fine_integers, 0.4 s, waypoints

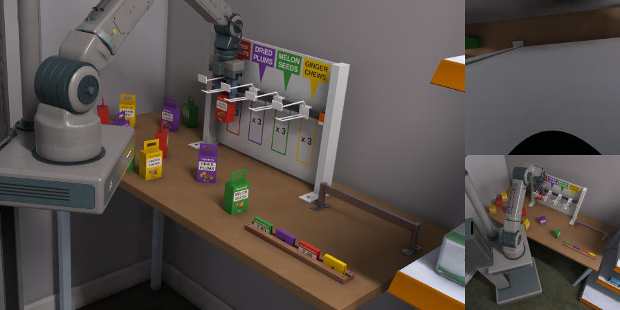R 389 531 191, 3 4 -100, 72 -69 0, 53. Base. Camera 458 -1290 707, -2 93 -36, 100 5 8
38864,53134,19069,-28672,-12235,-711,5274,0,0,0

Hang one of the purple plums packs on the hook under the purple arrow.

38854,53119,19094,-28669,-12232,-678,7174,-1,1,0
